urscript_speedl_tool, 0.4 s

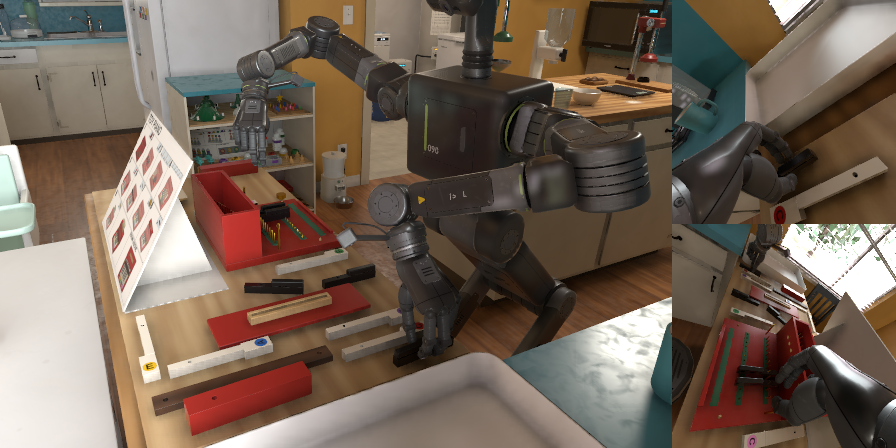R -178 392 1217, 0 100 0, 0 0 -100, 19, tips 15 30 124, 23 64 126, 6 64 125, -10 40 66, -21 39 60. L 136 520 677, 0 100 0, -50 0 87, 22, tips 15 -28 124, 24 -65 125, 6 -65 125, -10 -40 66, -21 -39 59. Base. Camera 1416, 0 42 91, 100 -1 0

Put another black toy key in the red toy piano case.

speedl(in_tool([0.000, 0.000, 0.000, 0.00, 0.00, 0.00]), a=5) # right
rq_move(203) # right
set_thumb([0.000, 0.000, 0.000]) # right
set_index([0.000, 0.000, 0.000]) # right
set_middle([0.000, 0.000, 0.000]) # right
set_ring([0.000, 0.000, 0.000]) # right
set_little([0.000, 0.000, 0.000]) # right
speedl(in_tool([0.000, 0.000, 0.000, 0.00, 0.00, 0.00]), a=5) # left
rq_move(255) # left
set_thumb([0.002, -0.025, 0.000]) # left
set_index([-0.008, 0.021, 0.002]) # left
set_middle([-0.005, 0.020, 0.000]) # left
set_ring([0.000, 0.000, 0.000]) # left
set_little([0.000, 0.000, 0.000]) # left
set_base([0.000, 0.000, 0.000])
